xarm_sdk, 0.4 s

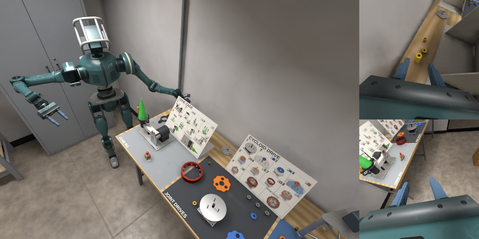R 434 -353 299, 67 46 -58, 56 -83 0, 53. L 546 564 89, 71 29 -65, 38 -93 -1, 48. Base. Camera 1490 -184 1088, -61 41 -67, 52 85 5
right.set_servo_cartesian([434.1, -353.0, 299.0, 179.9, -54.7, 34.5])
right.set_gripper_position(406)
left.set_servo_cartesian([546.4, 563.9, 88.9, -179.5, -49.8, 21.8])
left.set_gripper_position(368)
base.move(0.0, 0.0, 0.0)

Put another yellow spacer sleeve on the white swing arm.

right.set_servo_cartesian([434.0, -352.9, 298.8, 179.9, -54.7, 34.5])
left.set_servo_cartesian([552.9, 569.9, 91.8, -179.5, -49.8, 22.4])
base.move(-0.1, 0.0, 0.0)
